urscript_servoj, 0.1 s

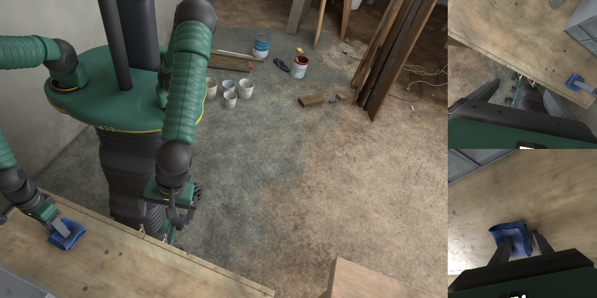R joints 12 53 27 105 -27 24 43, 497 -78 869, 5 19 -98, -25 -95 -20, 52. L joints 43 26 33 105 -7 54 -3, 466 281 1063, 1 -14 -99, 9 -99 14, 110. Torso joints 710. Base. Camera 824 449 1807, -64 -6 -77, -18 98 7
servoj([0.2168, 0.9243, 0.4744, 1.8280, -0.4664, 0.4141, 0.7485]) # right
rq_move(135) # right
servoj([0.7558, 0.4498, 0.5813, 1.8346, -0.1307, 0.9445, -0.0519]) # left
rq_move(0) # left
set_torso([0.710])
set_base([0.000, 0.000, 0.0000])

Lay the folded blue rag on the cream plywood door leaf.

servoj([0.2396, 0.9341, 0.4906, 1.8298, -0.4626, 0.4063, 0.7313]) # right
rq_move(142) # right
servoj([0.7542, 0.4506, 0.5811, 1.8324, -0.1313, 0.9462, -0.0504]) # left
set_base([0.000, 0.000, 0.0002])
